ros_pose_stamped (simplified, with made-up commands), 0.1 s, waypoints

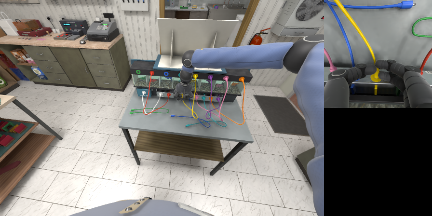R 855 -56 61, 24 0 -97, 3 100 0, 0, tips 0 -15 160, 15 3 160, -15 11 161. Base. Camera 133 6 708, 68 9 -73, 13 -99 0
pose: {position: {x: 0.8554, y: -0.0555, z: 0.0615}, orientation: {x: 0.013, y: 0.992, z: 0.000, w: 0.123}}
gripper: {position: 0.0000}
thumb: {thumb_x: 0.0000, thumb_y: -0.0150, thumb_z: 0.1601}
index: {index_x: 0.0152, index_y: 0.0030, index_z: 0.1597}
middle: {middle_x: -0.0152, middle_y: 0.0115, middle_z: 0.1611}
base: {forward: 0.0000, left: 0.0000, turn_left: 0.000}

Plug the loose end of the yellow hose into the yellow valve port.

pose: {position: {x: 0.8652, y: -0.0553, z: 0.0629}, orientation: {x: 0.014, y: 0.992, z: 0.001, w: 0.125}}
thumb: {thumb_x: 0.0000, thumb_y: 0.0097, thumb_z: 0.1422}
index: {index_x: 0.0152, index_y: -0.0146, index_z: 0.1471}
middle: {middle_x: -0.0152, middle_y: -0.0104, middle_z: 0.1472}
base: {forward: 0.0001, left: 0.0000, turn_left: 0.001}
